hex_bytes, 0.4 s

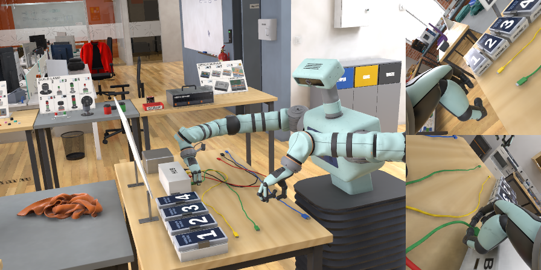R -61 665 1573, 0 100 0, 28 0 -96, 0, tips 16 30 90, 17 43 92, 5 38 52. L 182 564 1175, 0 100 0, 96 0 28, 15, tips 14 -20 90, 14 -58 92, 5 -37 62. Base. Camera 696, -2 28 96, 100 5 0

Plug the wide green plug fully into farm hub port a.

7D17F77FB800800800FEE8008008008008008008008008007FB803800800800800D14800800800800800800800800800800800800
